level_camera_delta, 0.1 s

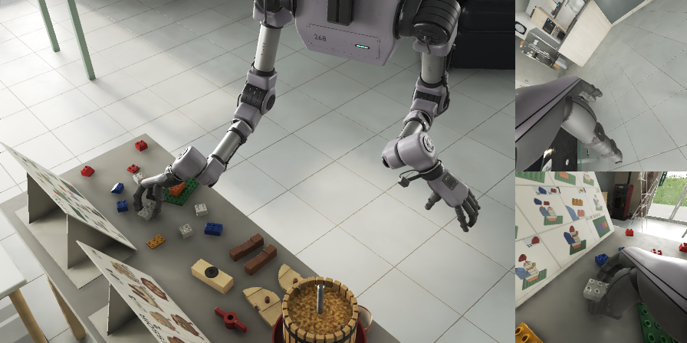R -401 1193 1232, -30 85 -44, -83 0 56, 47, tips 15 16 125, 23 78 125, 5 77 125, -11 40 67, -27 38 59. L 460 1101 1074, 15 98 12, -73 3 69, 96, tips 15 12 123, 26 -105 124, 5 -106 125, -16 -106 122, -40 -102 103. Base. Camera 1212, -3 65 76, 100 5 0

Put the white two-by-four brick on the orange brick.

R501501500500500500495t500503500i500496500m500497500r500500500l500500500 L500500500 B500500500
